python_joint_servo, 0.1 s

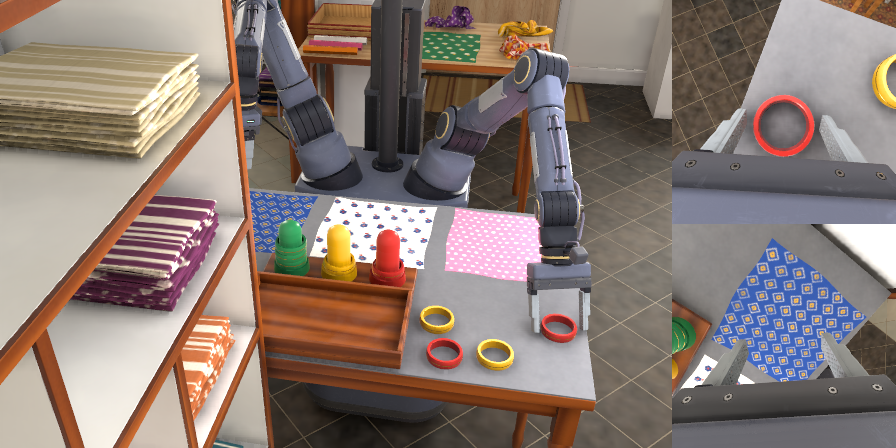R joints -28 -7 -21 110 -30 76 64, 348 -295 182, 9 -11 -99, -76 -64 0, 84. L joints 19 36 -3 81 -26 27 9, 615 430 18, 48 13 -87, 26 -97 0, 84. Torso joints 399. Base. Camera 1716 233 940, -82 -18 -55, -20 98 -2
right.servo_j([-0.488, -0.117, -0.366, 1.922, -0.528, 1.323, 1.108])
right.gripper.move(0.084)
left.servo_j([0.326, 0.635, -0.047, 1.420, -0.448, 0.472, 0.152])
left.gripper.move(0.084)
torso.move(0.399)
base.move(0.000, 0.000, 0.000)

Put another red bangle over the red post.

left.servo_j([0.325, 0.638, -0.048, 1.418, -0.448, 0.470, 0.154])
